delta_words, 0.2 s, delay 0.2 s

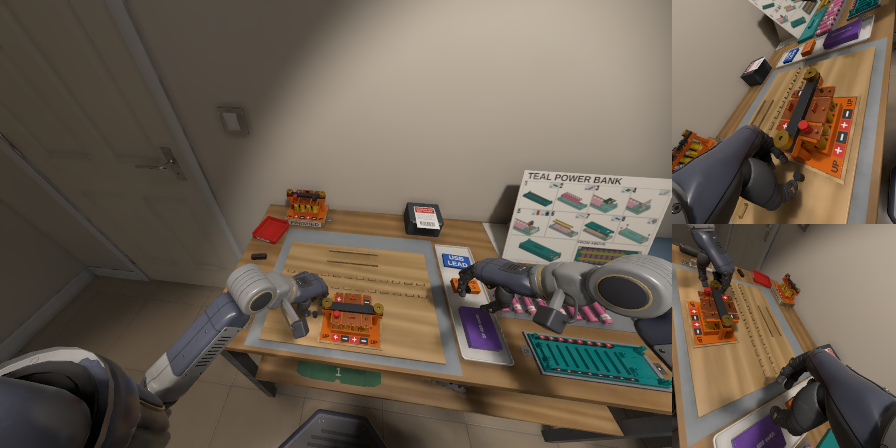R 304 457 241, 0 100 0, -51 0 86, 31, tips 14 24 124, 24 70 126, 7 69 125, -10 40 66, -21 39 59. L -57 566 275, 0 100 0, -73 0 -68, 14, tips 15 -26 124, 15 -67 126, 7 -44 74, -10 -41 65, -21 -39 60. Base. Camera 1463, 0 69 72, 100 0 0

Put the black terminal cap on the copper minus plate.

R right 0t500500500i501500500m500500500r500500500l501500499 L left 2 down 27 near 1 tipaway 0 close 1t500500500i500500500m500500500r500500499l500499499 B500500500
